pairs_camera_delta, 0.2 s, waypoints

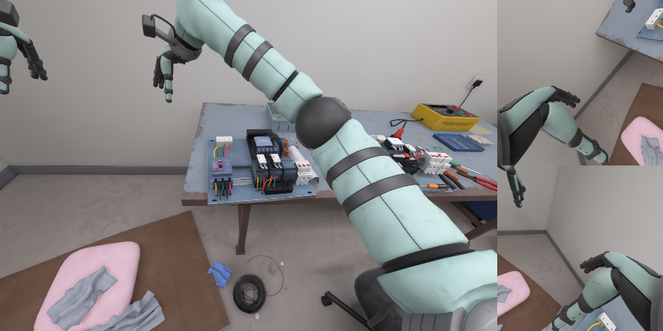R -210 -184 447, -37 80 48, -55 -60 58, 81, tips 13 -10 103, 18 89 104, 3 90 105. L -422 -159 341, -32 79 53, 24 61 -76, 81, tips 13 10 103, 18 -89 104, 3 -90 105. Base. Head -23 31. Camera 542, 9 -73 -68

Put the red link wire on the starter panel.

R: position x=-2 y=+0 z=-1 | L: position x=-2 y=+1 z=-1 rotation rx=+0.0 ry=+0.1 rz=-0.1 thumb thumb_x=+0 thumb_y=+0 thumb_z=+0 | base forward=+0 left=-9 turn_left=-1.4
